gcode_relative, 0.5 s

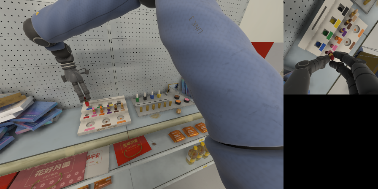R 709 148 163, -6 -11 -99, -86 -50 11, 1, tips 0 -13 175, 15 16 178, -15 6 175. Base. Head -18 28. Camera 143 -29 451, 84 -27 -47, -31 -95 0

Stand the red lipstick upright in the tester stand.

G91 G1 X-2.0 Y18.2 Z-49.7 A-0.4 B0.2 C0.0 S0.0
